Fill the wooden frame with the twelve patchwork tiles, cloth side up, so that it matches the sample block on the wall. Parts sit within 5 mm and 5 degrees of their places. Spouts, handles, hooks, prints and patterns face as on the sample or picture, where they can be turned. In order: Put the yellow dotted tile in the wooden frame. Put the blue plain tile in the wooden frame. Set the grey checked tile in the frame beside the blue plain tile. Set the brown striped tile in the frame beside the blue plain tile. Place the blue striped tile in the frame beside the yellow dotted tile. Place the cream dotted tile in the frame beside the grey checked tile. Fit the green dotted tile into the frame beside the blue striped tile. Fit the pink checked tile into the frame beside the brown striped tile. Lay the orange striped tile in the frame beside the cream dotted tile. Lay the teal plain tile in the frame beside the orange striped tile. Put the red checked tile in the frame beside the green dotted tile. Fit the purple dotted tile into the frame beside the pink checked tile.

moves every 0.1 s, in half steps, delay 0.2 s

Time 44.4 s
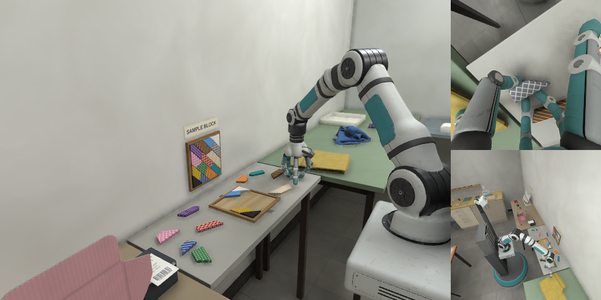C519 R570634549500600500414500551034t500476647i611464631m515520647r485521646l387463629e594519466

Rt500503499i501500499m498498499r502498499l502501502
Rt500504498i499500501m498498498l503501503
R502492498i498501502l504501504
R502478498
R500462498504498503500i498501501l503501503
R497450495509496504500
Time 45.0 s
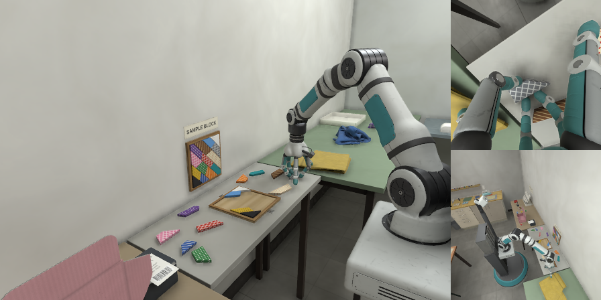C519 R570633549500600500414500551033t500476646i610464632m514520646r486520646l389464631e594518465

R488446488520486504500
R476450475532468506500i497501503
R460456462544448506500
R442460449552430503500
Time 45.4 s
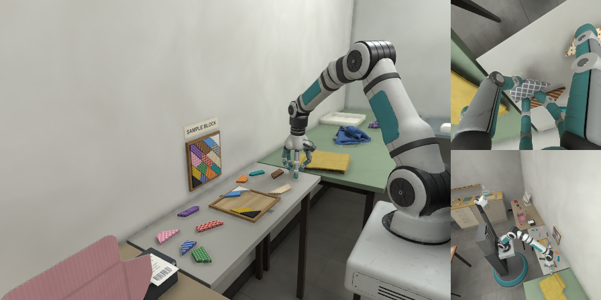C519 R568623548497599511410493543033t500476646i607465633m514520646r486520646l392465633e596509454

R432466439556418496500i501500499
R428472438553414489500
R427484440544414481500
R427496440533416473500
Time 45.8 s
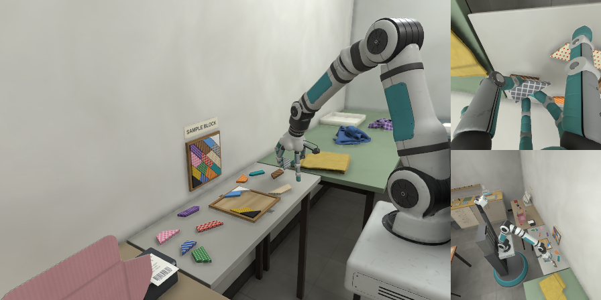C519 R556616539484590540401486493033t500476646i605466636m514520646r486520646l392465634e599501437

R425508442518416467500
R423520444503416458500
R422530446490416452500
R422536448479414449500
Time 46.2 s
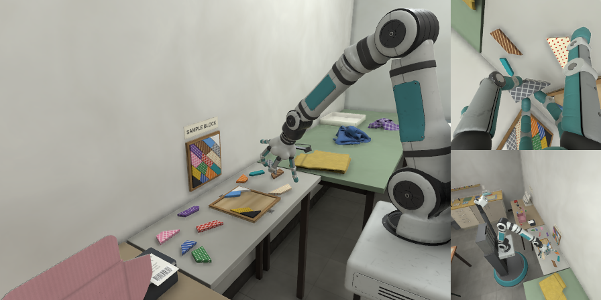C519 R537615525472585545433516428033t500476646i604466637m514520646r486520646l392465634e597499430

R429538453472418452500
R442536461469432458500
R460530473471452468500
R478520484477472480500
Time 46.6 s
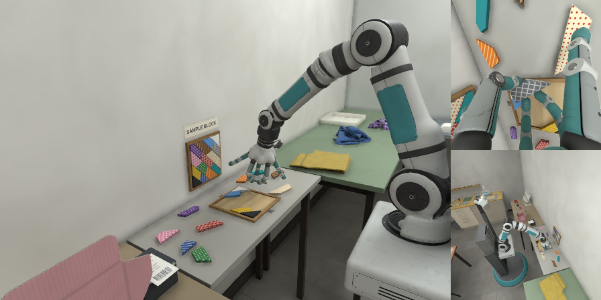C519 R521624513487598515495515401033t500476646i604466637m514520646r486520646l392465634e582507441

R493510493488488490500
hold
hold
hold
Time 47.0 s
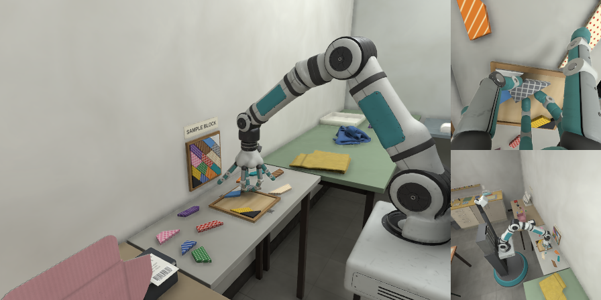C519 R517628509500600500515500401033t500476646i604466637m514520646r486520646l392465634e576512446

R502498500500500500500
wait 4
R502498502
hold
hold
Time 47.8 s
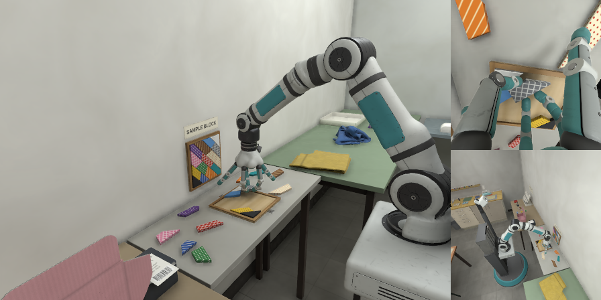C519 R517628510500600500515500401033t500476646i604466637m514520646r486520646l392465634e576512446

hold
R502502498508500501500
R503504496516500503500
R503506492522498504500
R503510492526498505500
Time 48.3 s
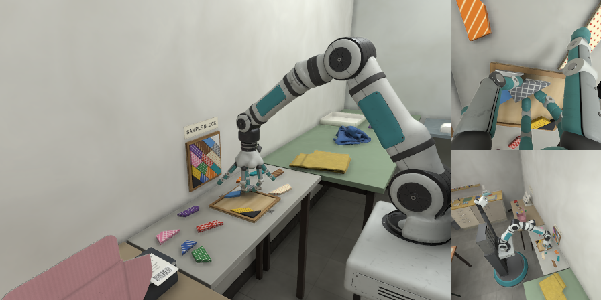C519 R517629510499600504515504401033t500476646i604466637m514520646r486520646l392465634e577510444

R503510494522498504500
R501510496511500504500
R502508498506500503500
R502506500502500500500
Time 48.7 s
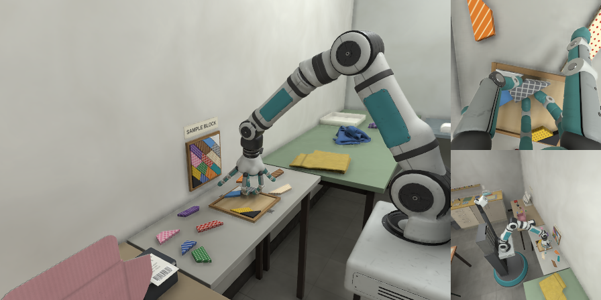C519 R517631509496598520516520403033t500476646i604466637m514520646r486520646l392465634e578508440

hold
hold
hold
Rt500502500i502499498m500499500r501499500
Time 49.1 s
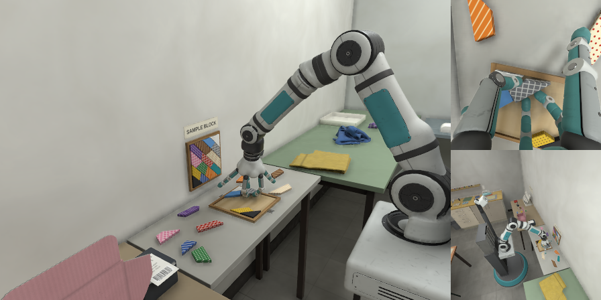C519 R517632509496598521516522404033t500476646i604466637m514520646r486520646l392465634e578508440

Rt500499500i501500500m500499500r500499500
Rm500501500r500501500
Ri501500499m500501500r499501500
Rt500499500m501501500
Rt500499500m501501500r499501500
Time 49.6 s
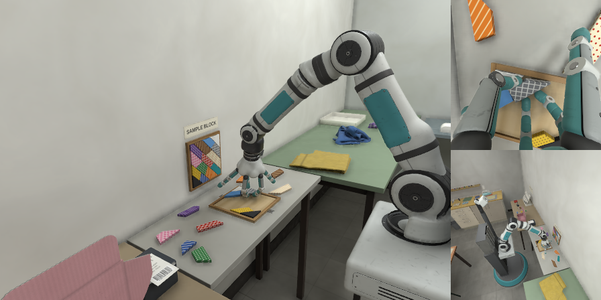C519 R517632509496598521516522404035t500475647i604467637m514521647r486521647l392465634e578508440

R502498500
R502498502t500499500i504498497l498499498
R501498504i506498495m501500500l497499497
R499498508i506498494l496499496
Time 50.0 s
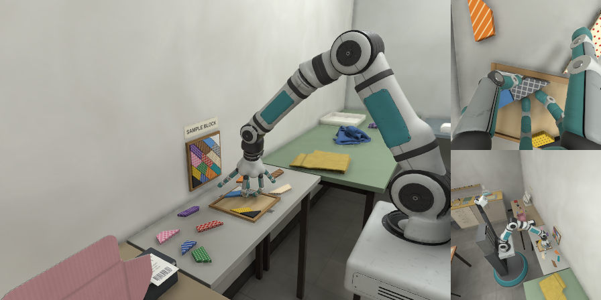C519 R517632509496598521516522404037t500474647i604467637m515522647r485522647l392465634e578508440

R498498510i504498496
R499500508
R499492504498500500500i503499498
R502482500496500499500i504499496
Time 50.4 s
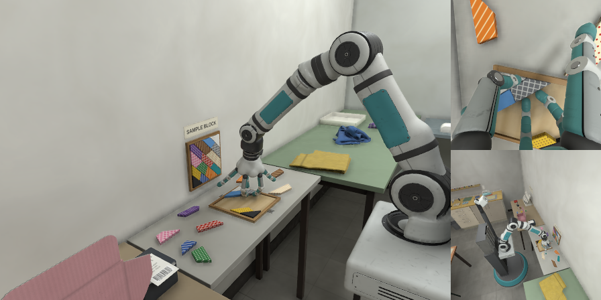C519 R517632511496598521516522404038t500473647i608465633m515522647r485522647l391465633e577509441

R504472501492502501500i503499497
R504462503484502501500
R506456509484510507500
R515458519495524515500
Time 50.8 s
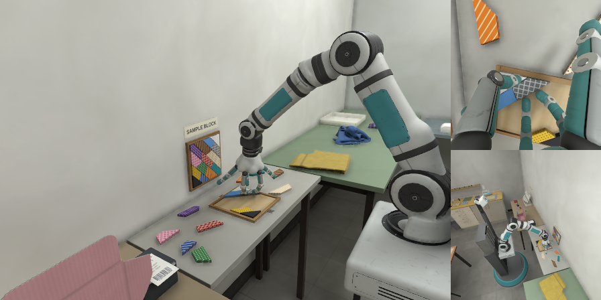C519 R517628511496599516515517403038t500473647i612464630m516522647r484522647l391465633e579508441

R527460529507544528500
R537460541517564540500
R544462550523576545500
R547470555520582548500
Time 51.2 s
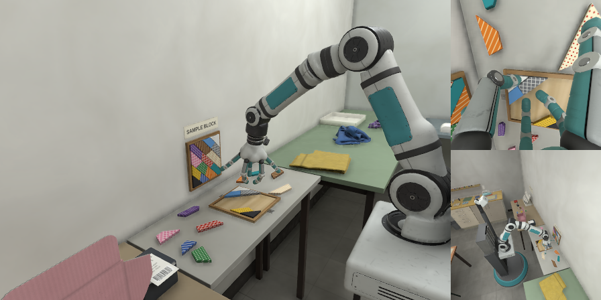C519 R520619516484597518488517402038t500473647i612463629m516522647r484522647l391465633e588504437

R547478557510582548500
R548486559500582547500
R548498561491580541500
R546510563478580535500
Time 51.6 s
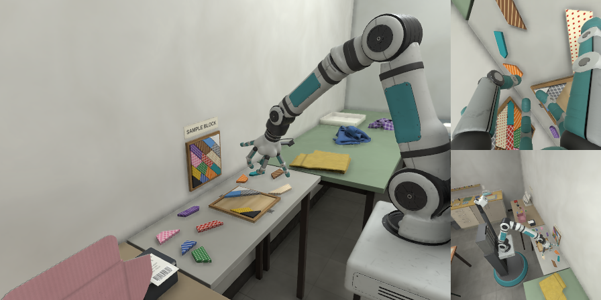C519 R530612529471585543428510431038t500473647i612463629m516522647r484522647l391465633e595501433

R543520565466582529500
R545526565458582521500
R546532563451582512500
R544538563446584505500
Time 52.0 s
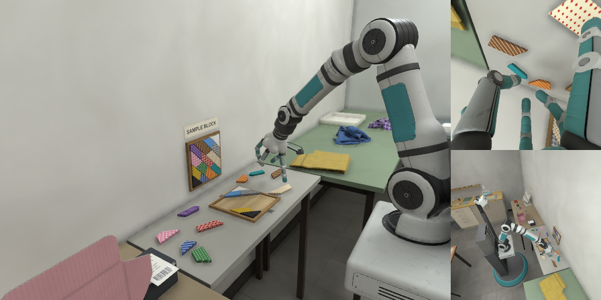C519 R540616544478587543403481488038t500473647i612463629m516522647r484522647l391465633e593505444

R537538555450576497500
R529534544455560492500
R519526528465540492500
R510516514477522492500
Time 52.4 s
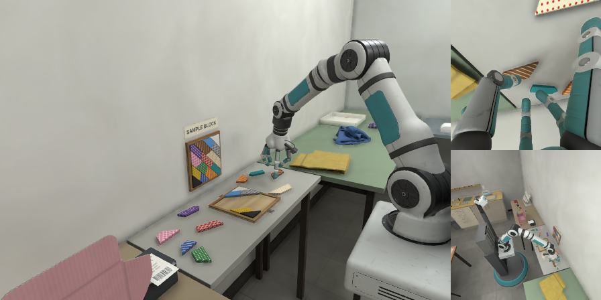C519 R549624556494599515415487551038t500473647i612463629m516522647r484522647l391465633e588520464

R505506505489510494500
R502502500
hold
hold
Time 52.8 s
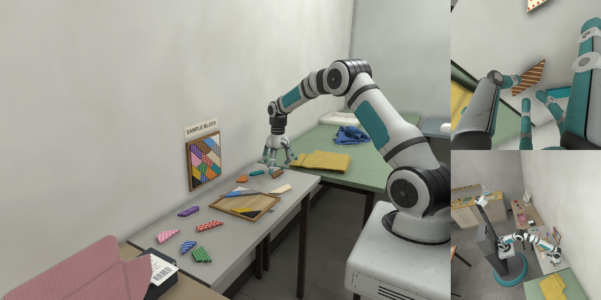C519 R552628559500600500424500565038t500473647i612463629m516522647r484522647l391465633e586527471

hold
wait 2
R500496498
hold
hold
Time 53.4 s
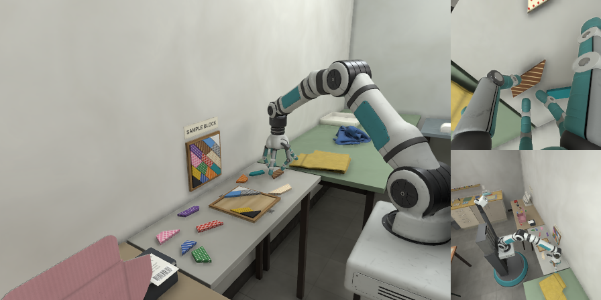C519 R552628558500600500424500565038t500473647i612463629m516522647r484522647l391465633e586526471

hold
R500506498t500497500m502502500r498502500
R500512498t500494500m503504500r497504500
R498520500t500495500r497504500
R498522500500500502500
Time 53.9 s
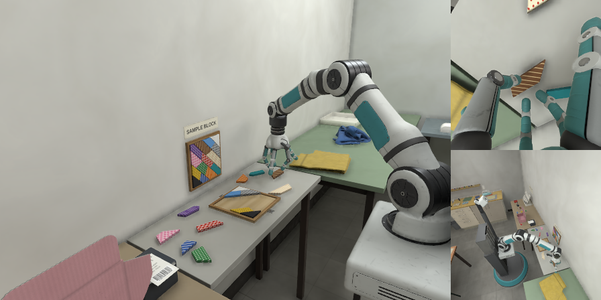C519 R552629558500600500424500565040t500472647i612463629m517523647r484523647l391465633e586527471

R500520498
R502516498
hold
Rl496498496
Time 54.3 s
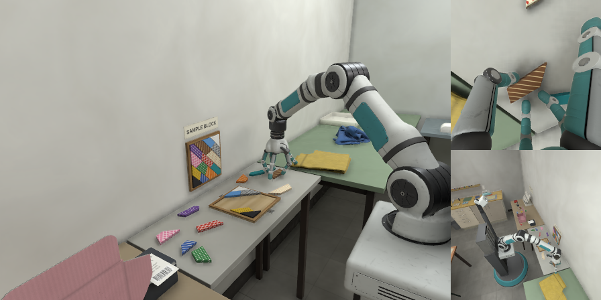C519 R551634558500600500424500565048t500468647i612463629m519526647r481526647l391465633e586529472

Rl495498495
Rl495498494
Rl494498494
Rt500504500m498497500r502497500l497499497
Rt500505500m497496500r503496500
Rt500505500m497496500r503496500
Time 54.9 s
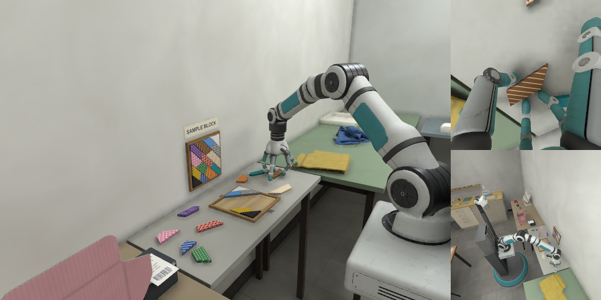C519 R551635558500600500424500565048t500468647i612463629m519526647r481526647l389464631e586529473

Rt500505500m497496500r503496500
Rt500505500m497496500r503496500
Rt500505500m497496500r503496500
Rt500503499m498498499r501498499
